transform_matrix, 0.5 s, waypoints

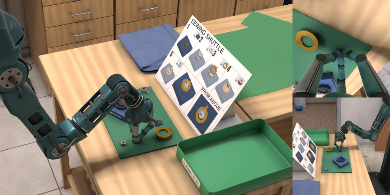R 493 -14 38, 0 0 -100, -96 30 0, 1, tips 0 -9 153, 8 4 152, -8 4 152. Camera -173 -1049 1220, 43 64 -63, 85 -53 3
matrix: -0.295 -0.955 0.001 0.493 -0.955 0.295 0.001 -0.014 -0.001 -0.001 -1.000 0.038; gripper: 0.001; thumb: 0.000 -0.009 0.153; index: 0.008 0.004 0.152; middle: -0.008 0.004 0.152

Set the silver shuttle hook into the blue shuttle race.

matrix: -0.430 -0.903 0.003 0.501 -0.903 0.430 0.000 0.028 -0.001 -0.003 -1.000 0.094; thumb: 0.000 -0.004 0.151; index: 0.002 0.001 0.149; middle: -0.002 0.001 0.149
